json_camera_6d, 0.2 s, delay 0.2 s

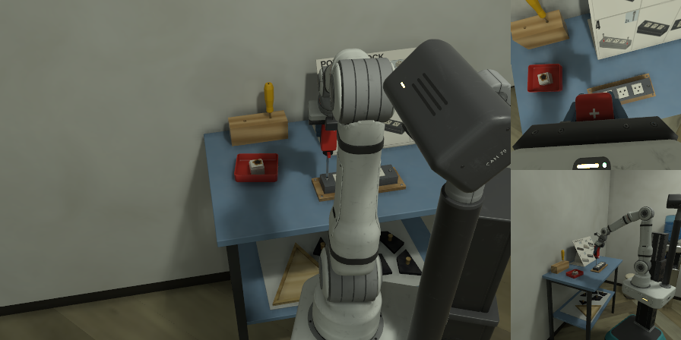R 196 -104 1334, 6 44 89, 100 -4 -5, 42. Base. Camera 958, -6 -78 -62
{"arm": {"position": [0.196, -0.104, 1.334], "rotation": [-0.011, -0.896, 0.444, 0.998, -0.038, -0.053], "gripper": 0.042}, "base": [0.000, 0.000, 0.000]}

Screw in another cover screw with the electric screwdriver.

{"arm": {"position": [0.197, -0.097, 1.340], "rotation": [-0.010, -0.892, 0.452, 0.998, -0.038, -0.053], "gripper": 0.032}, "base": [0.000, 0.000, 0.001]}
